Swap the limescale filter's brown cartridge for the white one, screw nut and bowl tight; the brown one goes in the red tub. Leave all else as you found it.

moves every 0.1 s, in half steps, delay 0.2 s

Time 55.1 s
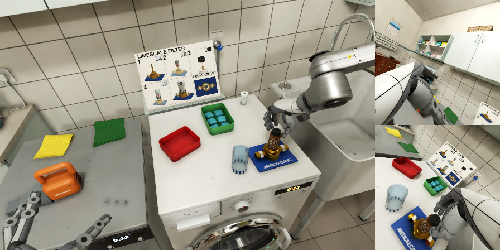C541 R568625379500600500447500585039t514522634i525578635m507577636r488577631e661538348 L442577290498529596591541489104t509510633i525388635m506387635r489387631e478635179

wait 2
R501500498500504500500
R503500499500538500500e459478494
R503498499500580500500
R500496500503608499500
R500498500503616499500e379482489
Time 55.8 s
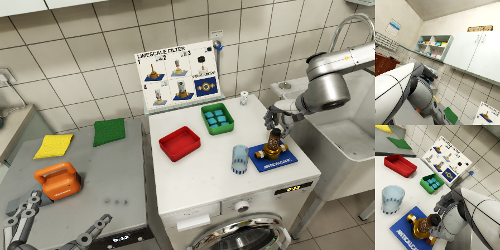C541 R569625379500600499471501596038t514523634i525578635m507578636r488579631e653535347 L442576290498529596591541489104t509510633i525388635m506387635r489387631e478635179

R503498499501616498500
R505498499501616498500
R505498499501616498500
R505500499501616498500e415538503
R504500498499616497500
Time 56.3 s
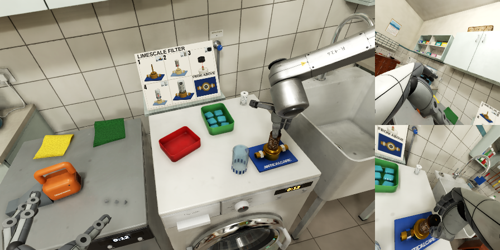C541 R569625379499600500568501573038t514523634i525578635m507578636r488579631e627535346 L442576290498529596591541489104t509510633i525388635m506387635r489387631e477635179

R502498497499616497500
R504500498500616500500
R505500496500616500500
R505500496500616500500
R504500498498616499500e507556523
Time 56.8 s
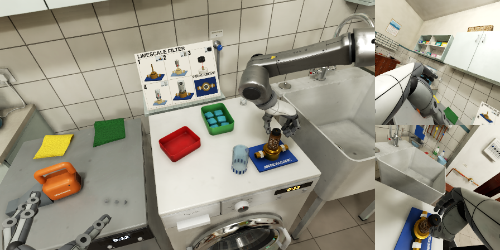C541 R569625379500600501598500478038t514523634i525578635m507578636r488579631e616549350 L442577290498529596591541489104t509510633i525388635m506387635r489387631e477635179

R504500498498616499500
R505500496500616500500
R505500496499616502500
R502498497499616502500e585508518
R502498497499616502500
